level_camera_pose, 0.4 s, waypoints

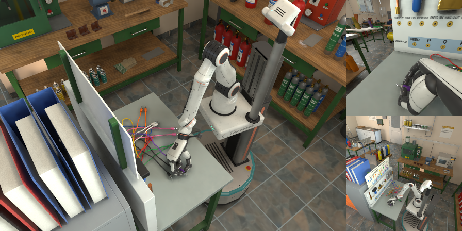R 81 1399 750, 33 83 -45, -81 0 -59, 0, tips 25 52 153, 26 82 155, 9 64 89, -14 61 80, -31 59 72. Base. Camera 1409, 1 77 64, 100 -1 0
R520850437533583455419500441000t500500500i500500500m500500500r500500500l500500500 B500500500

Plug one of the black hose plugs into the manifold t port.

R528851433533583455419500441000t501506498i501494498l501500500
